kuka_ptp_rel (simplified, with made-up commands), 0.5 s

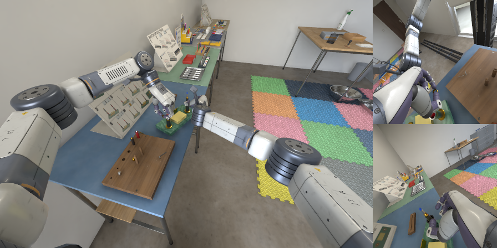R joints 70 -1 -86 54 2 -45 155, 778 129 888, 57 70 -44, 78 -63 0, 15, tips 18 25 107, 17 68 108, 6 43 74, -10 41 66, -22 39 60. L joints 86 37 -85 63 123 -92 -83, 583 207 923, -7 3 -100, 36 93 0, 3, tips 18 -32 107, 19 -56 108, 6 -44 68, -10 -41 60, -21 -40 55. Torso joints 628. Head 12 44. Camera 130 17 1344, 71 15 -69, 20 -98 0

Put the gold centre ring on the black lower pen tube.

R: PTP_REL {A1 -0.23, A2 -0.14, A3 -0.08, A4 -0.39, A5 -0.33, A6 0.27, A7 0.27}
R: GRIP(15.5)
L: PTP_REL {A1 0.93, A2 -2.30, A3 -0.27, A4 -5.18, A5 -1.18, A6 10.44, A7 14.48}
L: GRIP(0.0)
L: SET_index({index_x 0.2, index_y 1.2, index_z -0.1})
SET_torso({t1 2.8})
